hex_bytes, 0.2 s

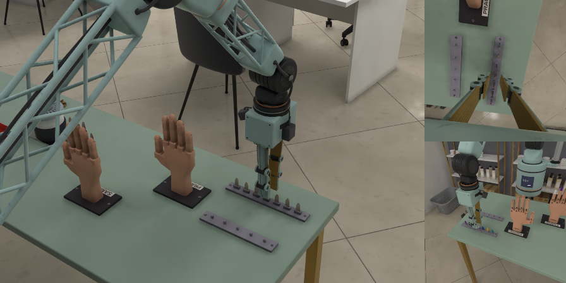R 117 969 1214, -1 100 0, 58 1 81, 32. Camera 1869, -2 56 83, 100 3 0

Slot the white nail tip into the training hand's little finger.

806803840800800800D12
